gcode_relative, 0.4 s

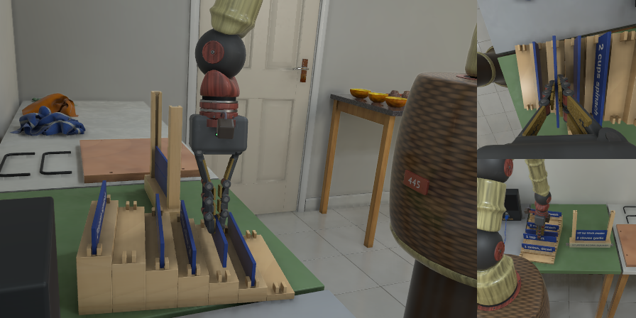R 553 -62 898, 1 12 -99, 100 -8 0, 5. Camera 732 587 1207, -30 -91 -28, -95 29 7

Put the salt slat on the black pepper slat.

G91 G1 X1.8 Y-8.9 Z87.5 A-0.3 B0.1 C0.9 S0.0
